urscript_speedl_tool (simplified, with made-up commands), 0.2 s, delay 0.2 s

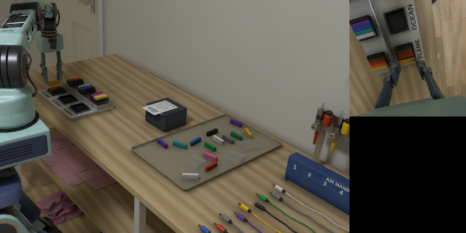R -482 700 1703, 0 100 1, -76 0 -65, 49. Base. Camera 1533, 3 45 89, 100 -6 0

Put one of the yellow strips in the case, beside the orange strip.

speedl(in_tool([0.001, -0.001, 0.029, 0.00, 0.00, 0.00]), a=5)
rq_move(173)
set_base([0.000, 0.000, 0.00])
